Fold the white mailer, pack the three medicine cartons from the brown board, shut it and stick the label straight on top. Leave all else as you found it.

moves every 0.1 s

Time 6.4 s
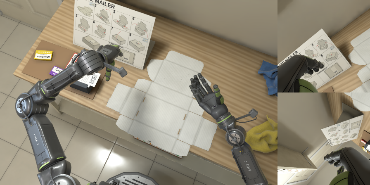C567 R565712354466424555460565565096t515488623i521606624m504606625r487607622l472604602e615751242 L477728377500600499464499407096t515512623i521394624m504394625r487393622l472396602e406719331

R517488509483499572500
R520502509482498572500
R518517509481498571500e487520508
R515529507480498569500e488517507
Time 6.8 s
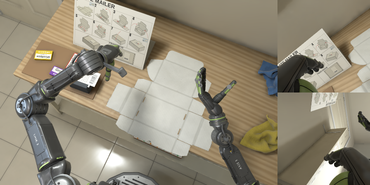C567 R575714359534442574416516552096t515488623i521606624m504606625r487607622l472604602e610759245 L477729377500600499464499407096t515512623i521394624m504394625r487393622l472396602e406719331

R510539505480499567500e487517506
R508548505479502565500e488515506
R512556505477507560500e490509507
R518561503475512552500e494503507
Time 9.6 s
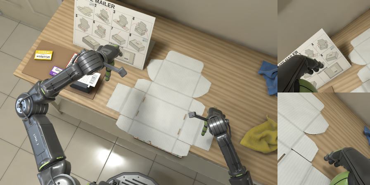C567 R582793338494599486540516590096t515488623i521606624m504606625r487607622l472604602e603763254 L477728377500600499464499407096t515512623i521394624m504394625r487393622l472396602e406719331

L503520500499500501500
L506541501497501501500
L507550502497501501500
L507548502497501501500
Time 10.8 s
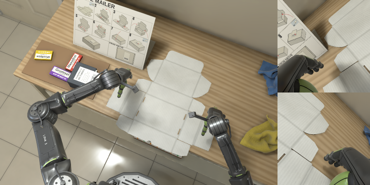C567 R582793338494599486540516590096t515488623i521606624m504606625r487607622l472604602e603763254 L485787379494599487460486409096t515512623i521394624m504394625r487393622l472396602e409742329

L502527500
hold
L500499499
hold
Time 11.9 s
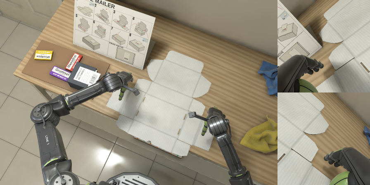C567 R582793338494599486540516590096t515488623i521606624m504606625r487607622l472604602e603763254 L486794379494599486460485410096t515512623i521394624m504394625r487393622l472396602e410745329

R501516499 L500517499
R501532499 L499534499e502510497
R500533497500500501500 L499533497
R498522495 L498521495
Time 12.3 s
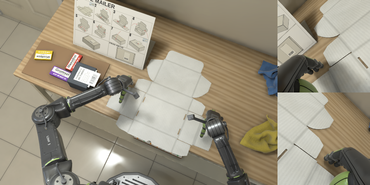C567 R582804338493599485540516590096t515488623i521606624m504606625r487607622l472604602e602766251 L486805379493599486460484410096t515512623i521394624m504394625r487393622l472396602e410748327

R498511489 L498510489
R497502484 L498502483
R495502476 L498499476500499500500
R494501470m500497501 L497500469
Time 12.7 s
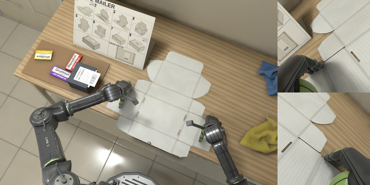C567 R581806333494599487540515591096t515488623i521606624m504609625r487607622l472604602e603768246 L485808374494599486460485410096t515512623i521394624m504392625r487393622l472396602e407750325

R494501467m500496501 L497500466
R494501468 L496500467m501502501
R495501474m500496501 L497500473
R496501481499499501500m500495501 L498500481m501503501
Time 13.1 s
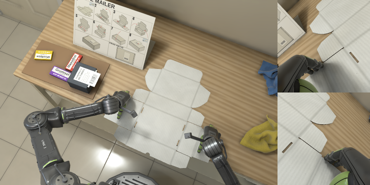C567 R579806321494599487540514591096t515488623i521606624m504608625r487607622l472604602e606768236 L483808360494599487461485409096t515512623i521394624m504392625r487393622l472396602e402751322

R498501489i500499500 L499500490
L500500496m501504500
hold
R499501498498500500500m500496501
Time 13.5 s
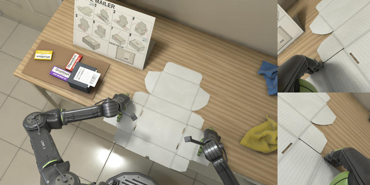C567 R578806317494599487539514591096t515488623i521605624m504607625r487607622l472604602e607768234 L483808356494599486461485409096t515512623i521394624m504394625r487393622l472396602e401751321

hold
Lm501502501
R500501498 L500499499
R501497501m500496502 L501495502
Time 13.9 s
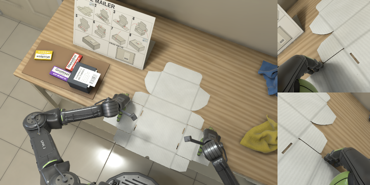C567 R578806317494599487539515591096t515488623i521605624m504606625r487607622l472604602e607768234 L483807356494599486461485409096t515512623i521394624m504394625r487393622l472396602e401751321

R502491503 L502489504
R502479504m500499500 L502478504m499500500
R501468502500501502500m500503499 L503471500m499498500e500486507
R502466502499503507500e507488509 L509479486503505497500e499492503
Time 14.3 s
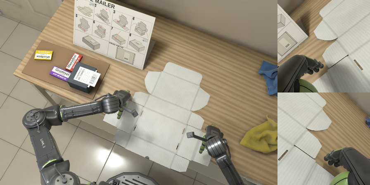C567 R579797319491599486540517590096t515488623i521605624m504605626r487607622l472604602e608766237 L485798357494599487460486410096t515512623i521394624m504394626r487393622l472396602e402747323

R503469503498506513500 L517492473506510495500
R504471504498507516500 L521499467507512495500
R504473505499507517500 L522500467507512494500
R504476505499507517500 L522500469507512494500
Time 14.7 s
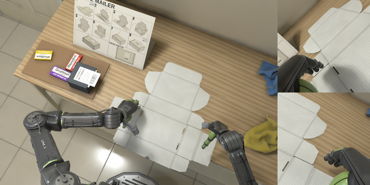C567 R580784321466593486543529585096t515488623i521605624m504606626r487607622l472604602e610762240 L494798344501600498443499418096t515512623i521394624m504394626r487393622l472396602e402750322

R504478504498507516500 L523500469507512494500
R505479504498507516500 L524500470507512494500
R505481505499508516500 L523500470507512494500
R505483505499508516500 L523500471507512494500
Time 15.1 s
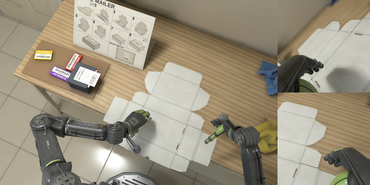C567 R581775324442581489543542580096t515488623i521605624m504606626r487607622l472604602e610761242 L505798331511599508430513430096t515512623i521394624m504394626r487393622l472396602e406757321

R506485504498507517500 L524500472506512494500e513513499
R506487504498507517500 L525500473506511494500e515513500
R506490505499507516500 L524500474507511494500e515513499
R505492505499507516500 L514500484504507496500e509509498
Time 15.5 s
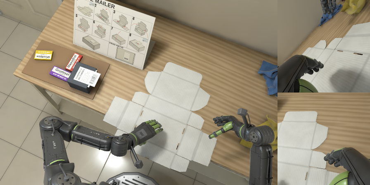C567 R583770326425565493539554575096t515488623i521605624m504606626r487607622l472604602e609761242 L516798321520597514421525443096t515512623i521394624m504394626r487393622l472396602e412763321

R506493504498507516500 L504499494
R506495504498508516500 L499499499500500500500
R506497505499508516500 L498499500
R506499505499507516500
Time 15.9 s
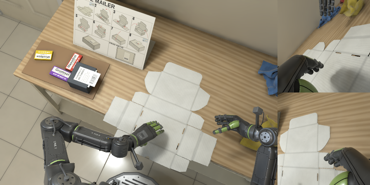C567 R586767329409541502531566569096t515488623i521605624m504606626r487607622l472604602e608763242 L517798320521597515420526445096t515512623i521394624m504394626r487393622l472396602e413764320

R506501504498507516500
R505504504498507516500
R505506505499507516500
R505508505499507516500
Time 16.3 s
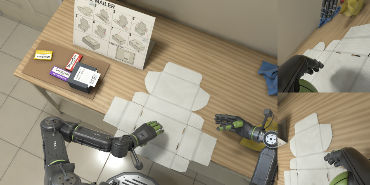C567 R588768331403520510522573565096t515488623i521605624m504606626r487607622l472604602e605767242 L517798320521597515420526445096t515512623i521394624m504394626r487393622l472396602e413764320

R505508505498507516500
R505510505498508517500
R504512505499508517500
R504515505499507516500
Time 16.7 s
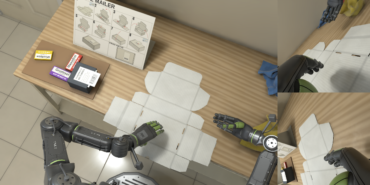C567 R591773334403492522507579561096t515488623i521605624m504606626r487607622l472604602e601772241 L517798320521597515421526445096t515512623i521394624m504394626r487393622l472396602e412764321

R504517505498507516500
R504520505498507516500
R503520505499507515500
R501512503499504509500
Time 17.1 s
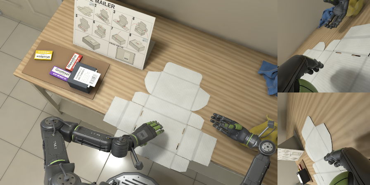C567 R593780337409472531495581559096t515488623i521605624m504606626r487607622l472604602e596777242 L517798320521597515421526445096t515512623i521394624m504394626r487393622l472396602e412764321

hold
R499498499
hold
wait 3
R499498500 L499500500
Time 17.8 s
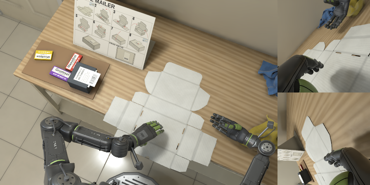C567 R593781337410470532494581558096t515488623i521605624m504606626r487607622l472604602e596778243 L517798320521597515421526445096t515512623i521394624m504394626r487393622l472396602e412764321

hold
hold
hold
Lt505497501i500497499
Lt533476502i501487494m500491498r500497499
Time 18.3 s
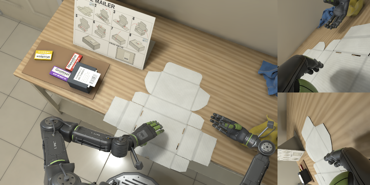C567 R593781337410470532494581558096t515488623i521605624m504606626r487607622l472604602e596778243 L517799320521597515421526445096t518510624i521393624m504393626r487393622l472396602e412764320

Lt557446489i503478488m500481495r499488496l498496497
Lt553420469i505469477m500468488r497476488l494493495
Lt516412454i504475479m501464480r496473484l491487489
Lt486435462m501479487r497481487l490484486
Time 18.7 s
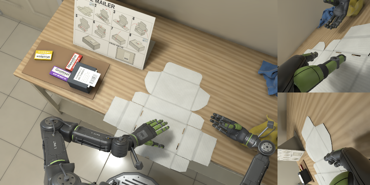C567 R593781337410470532494581558096t515488623i521605624m504606626r487607622l472604602e596778243 L517799320521597515421526445046t578419587i525363604m504355610r484366608l466388597e412764320

Li501494493m500489491r498488490l494489489
Lt488488494i501496495m500494494r499491491l497494493
Lt492495498l499497496
Rt518488495i500499501 Ll498496495
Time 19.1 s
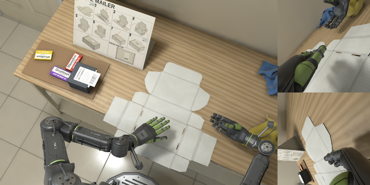C567 R593781337410470532494581558096t516487623i521605624m504606626r487607622l472604602e596778243 L517799320521597515421526445029t558398576i526361602m504347602r483355598l461381590e412764320

Rt517481491 Lt496498499
Rt517482490i500500501 Ll499496495
Rt517490491i500501500
Rt517495493
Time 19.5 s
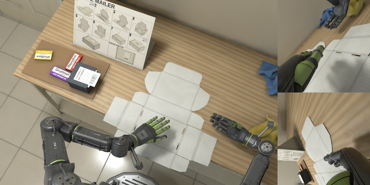C567 R593781337410470532494581558096t541469612i521605624m504606626r487607622l472604602e596778243 L517799320521597515421526445028t555396575i526361602m504347602r483355597l461379588e412764320

Rt516498494
Rt514500495
Rt514501495
Rt513501495
